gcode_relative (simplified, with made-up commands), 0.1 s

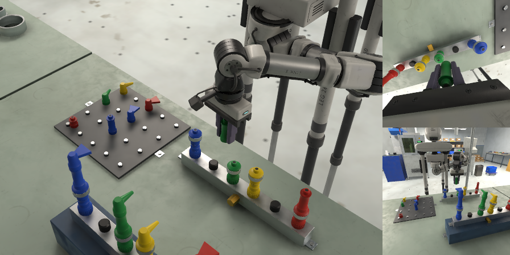R 600 137 184, 0 0 -100, -10 -99 0, 24. Base. Camera 1262 645 966, -54 -51 -67, -69 73 0

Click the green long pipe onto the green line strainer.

G91 G1 X-1.3 Y9.1 Z-1.1 A0.0 B0.0 C0.0 S0.9
